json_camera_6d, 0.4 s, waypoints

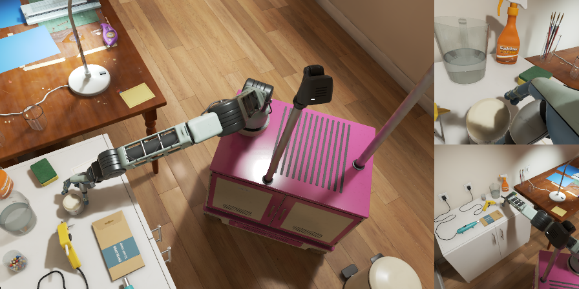R -505 186 1316, -30 85 43, -90 -40 18, 79, tips 13 -6 105, 20 85 106, 5 85 105, -8 33 55, -18 33 50. Camera 1296, 8 -54 -84
{"arm": {"position": [-0.505, 0.186, 1.316], "rotation": [-0.326, 0.330, -0.886, -0.897, -0.403, 0.180], "gripper": 0.079, "thumb": [0.013, -0.006, 0.105], "index": [0.020, 0.085, 0.106], "middle": [0.005, 0.085, 0.105], "ring": [-0.008, 0.033, 0.055], "little": [-0.018, 0.033, 0.050]}}

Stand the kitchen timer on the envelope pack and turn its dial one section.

{"arm": {"position": [-0.512, 0.207, 1.327], "rotation": [-0.325, 0.328, -0.887, -0.897, -0.403, 0.180], "gripper": 0.079, "thumb": [0.013, -0.006, 0.105], "index": [0.020, 0.085, 0.106], "middle": [0.005, 0.085, 0.105], "ring": [-0.008, 0.033, 0.055], "little": [-0.018, 0.033, 0.051]}}
